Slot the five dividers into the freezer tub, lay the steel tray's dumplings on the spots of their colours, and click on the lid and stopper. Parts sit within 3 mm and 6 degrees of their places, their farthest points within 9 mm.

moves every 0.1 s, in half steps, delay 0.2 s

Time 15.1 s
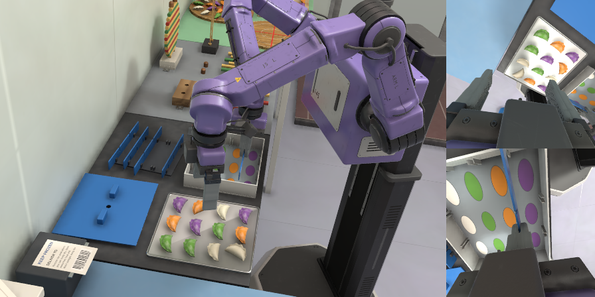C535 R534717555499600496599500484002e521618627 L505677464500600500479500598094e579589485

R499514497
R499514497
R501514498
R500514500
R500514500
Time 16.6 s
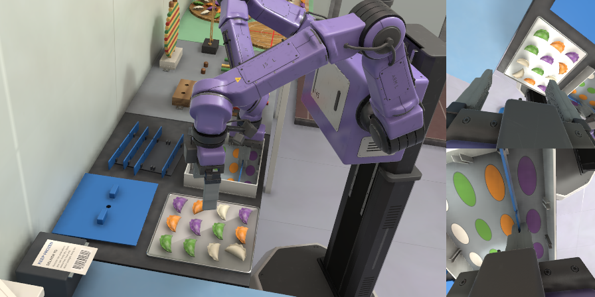C535 R534726555500600500599500484003e519622621 L505677463500600500479500598094e579589485

hold
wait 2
R500482500
R499462502
R493440502
R486430504e520462530
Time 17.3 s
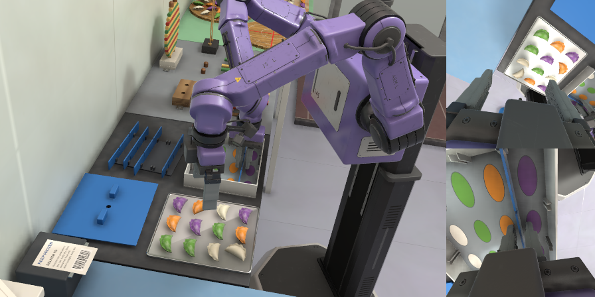C535 R534726555500600500599500484018e519621622 L505677463500600500479500598094e579589485

R462438506
R436454510501500498508
R403476514501502498500
R378490519500506500500
R362500524
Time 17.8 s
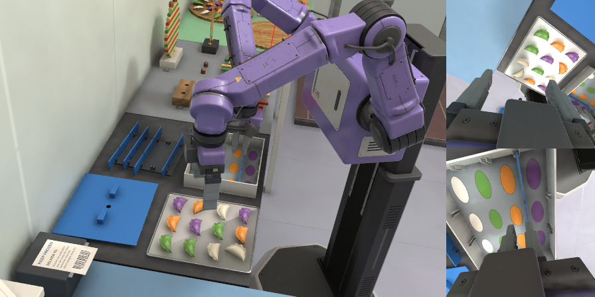C535 R527714556500600500599500484026e522617629 L505677463500600500479500598094e579588485

R353504523500508500500
R351506524
R349506524502508501500
R348508526501506503500
R351508524501506503500
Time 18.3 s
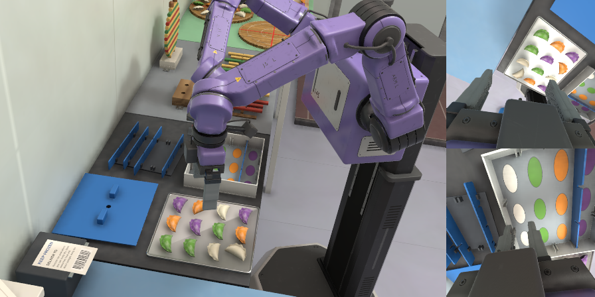C535 R498713561501600499598499480026e520622632 L505677464500600500479500598094e579588485

R364514523499504502500
R382520518499504502500
R414528512
R445532507
R474526502
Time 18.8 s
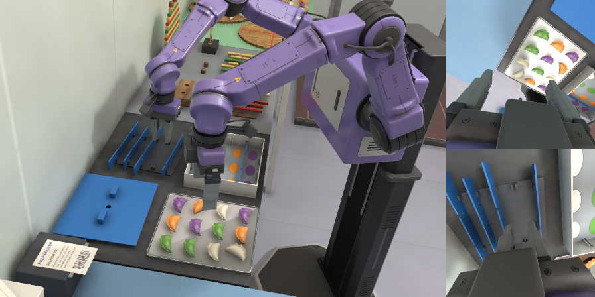C535 R469716565501600500597499476026e516631627 L505677464500600500479500598094e579588485

hold
hold
R500500500
hold
hold
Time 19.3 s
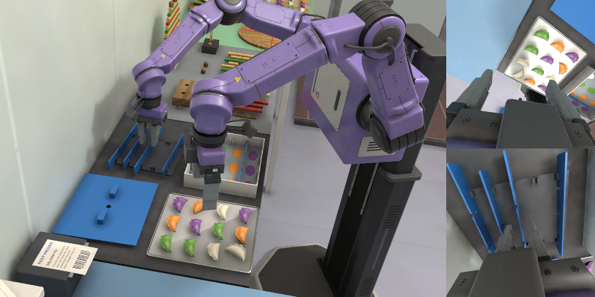C535 R464720566500600500597500475026e515633625 L505677463500600500479500598094e579588485

R500512500500500500496
R500526500
R500536500
R500536500
R500524500
hold
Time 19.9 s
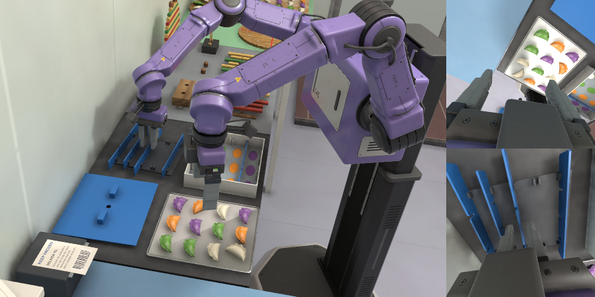C535 R464724566500600500597500475022e515636624 L505677463500600500479500598094e579588485

hold
R500500500500500500478
hold
hold
hold
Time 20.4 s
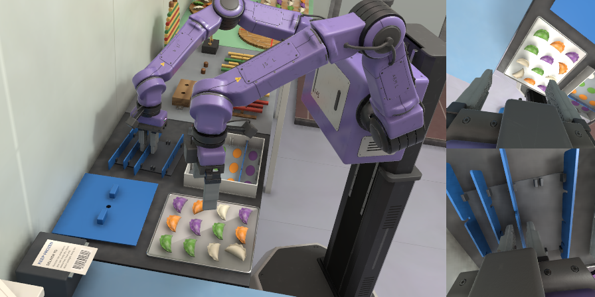C535 R464726566500600500597500476002e514637624 L505677463500600500479500598094e579588485

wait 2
R500482500
R500464500
R502438501
R507426498
R527428496
